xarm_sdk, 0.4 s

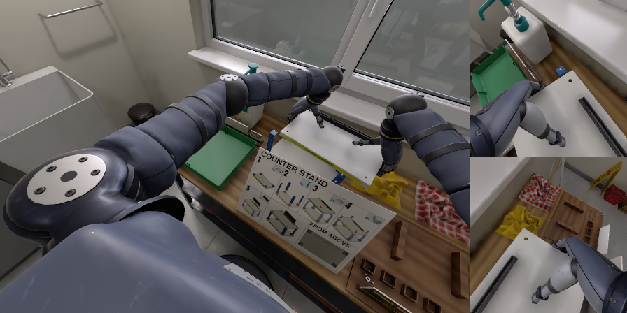R 683 -107 245, 20 36 -91, -7 -92 -38, 96, tips 15 -12 123, 21 108 123, 4 107 125, -13 107 122, -28 104 102. L 711 131 242, 11 -41 -91, -16 -91 39, 96, tips 15 12 123, 21 -110 123, 4 -106 125, -12 -107 122, -28 -106 101. Base. Head 37 54. Camera 110 44 740, 47 35 -81, 60 -80 0
right.set_servo_cartesian([683.4, -107.1, 244.9, -157.4, -9.3, -8.0])
right.set_gripper_position(850)
right.move_thumb(15.1, -12.1, 123.0)
right.move_index(21.1, 107.8, 123.4)
right.move_middle(4.4, 106.8, 125.3)
right.move_ring(-12.9, 107.1, 121.6)
right.move_little(-28.5, 104.2, 101.8)
left.set_servo_cartesian([711.4, 131.0, 242.5, 156.6, -9.4, -6.3])
left.set_gripper_position(850)
left.move_thumb(15.2, 12.2, 122.8)
left.move_index(21.4, -109.5, 122.6)
left.move_middle(4.1, -106.3, 125.3)
left.move_ring(-12.4, -106.6, 121.7)
left.move_little(-28.4, -106.1, 101.1)
base.move(0.0, 0.0, 0.0)
head.move(37.1, 53.9)

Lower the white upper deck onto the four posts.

right.set_servo_cartesian([682.0, -92.8, 246.7, -156.5, -9.4, -7.0])
right.set_gripper_position(795)
right.move_thumb(14.9, -12.0, 123.1)
right.move_index(20.9, 92.3, 127.1)
right.move_middle(3.4, 106.1, 125.2)
right.move_ring(-13.0, 107.1, 121.5)
right.move_little(-28.6, 104.2, 101.8)
left.set_servo_cartesian([709.0, 116.9, 245.7, 155.5, -9.6, -7.0])
left.set_gripper_position(801)
left.move_thumb(15.2, 12.3, 122.8)
left.move_index(20.6, -91.2, 127.6)
left.move_middle(4.0, -100.0, 126.2)
left.move_ring(-12.4, -99.6, 122.7)
left.move_little(-29.7, -108.2, 98.0)
head.move(37.0, 53.9)
